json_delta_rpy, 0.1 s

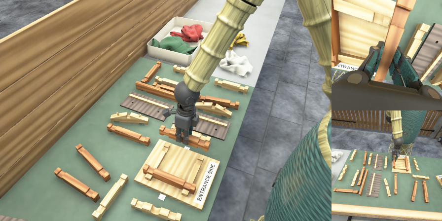R 555 -58 102, 0 -1 -100, 18 -98 1, 23. Base. Camera 231 499 880, 42 -57 -70, -81 -59 -1

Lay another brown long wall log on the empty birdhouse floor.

{"arm": {"position": {"x": -4.0, "y": 10.0, "z": -6.5}, "grip": 0.00}}
